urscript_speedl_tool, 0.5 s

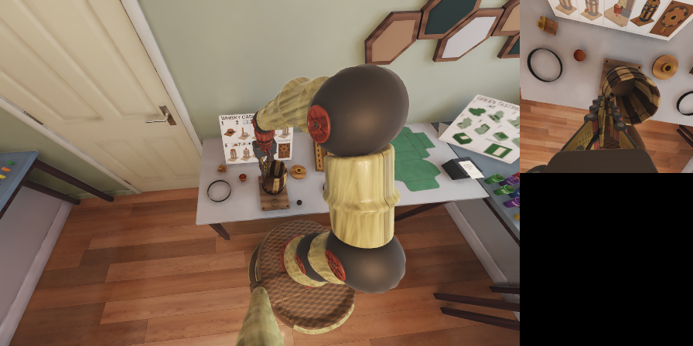R 25 713 426, 3 99 -12, 95 1 31, 6. Base. Camera 945, 0 87 50, 100 0 0

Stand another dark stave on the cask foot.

speedl(in_tool([-0.007, 0.006, 0.044, -0.01, -0.02, 0.00]), a=5)
rq_move(255)
set_base([0.000, 0.000, 0.000])
